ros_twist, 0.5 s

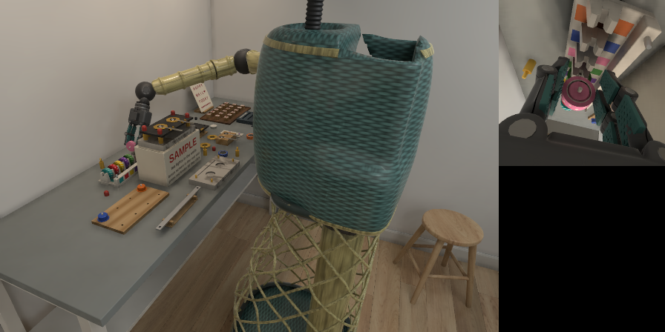R 803 -45 944, -5 53 -85, -100 -9 0, 44. Base. Camera -203 945 1575, 36 -79 -49, -91 -42 2

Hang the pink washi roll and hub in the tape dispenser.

twist: {linear: {x: 0.001, y: 0.000, z: -0.059}, angular: {x: 0.00, y: 0.00, z: 0.00}}
gripper: {position: 0.031}
cmd_vel: {linear: {x: 0.000, y: 0.000}, angular: {z: 0.000}}
